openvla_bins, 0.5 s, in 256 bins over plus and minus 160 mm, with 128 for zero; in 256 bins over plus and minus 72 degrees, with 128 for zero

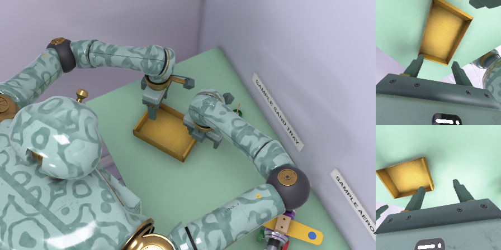R 46 35 1365, 0 38 93, 86 48 -19, 70. L -87 -57 1399, -6 50 87, -36 80 -48, 70. Base. Camera 1383, 3 -42 -90

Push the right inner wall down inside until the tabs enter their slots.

done
